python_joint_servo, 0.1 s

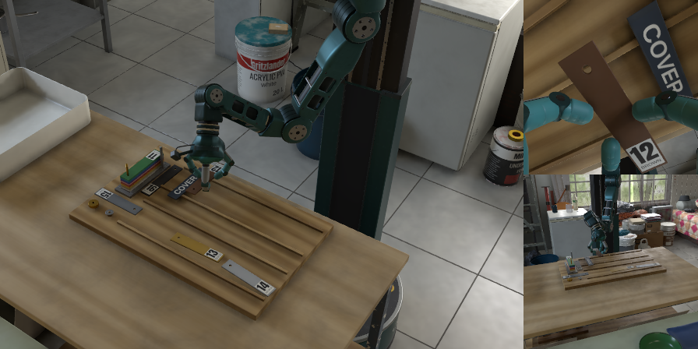R joints 48 20 105 39 -106 126, 402 -257 77, 0 0 -100, -91 -40 0, 39, tips 0 -27 136, 27 15 137, -22 13 136. Torso joints 701. Base. Camera 1661 518 1326, -69 -34 -64, -46 89 3
arm.servo_j([0.837, 0.352, 1.829, 0.687, -1.850, 2.198])
arm.gripper.move(0.039)
arm.move_thumb(0.000, -0.027, 0.136)
arm.move_index(0.027, 0.015, 0.137)
arm.move_middle(-0.022, 0.013, 0.136)
torso.move(0.701)
base.move(0.000, 0.000, 0.000)

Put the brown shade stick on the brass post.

arm.servo_j([0.868, 0.481, 1.787, 0.719, -1.936, 2.241])
arm.gripper.move(0.024)
arm.move_thumb(0.000, -0.025, 0.135)
arm.move_index(0.021, 0.012, 0.134)
arm.move_middle(-0.020, 0.011, 0.134)
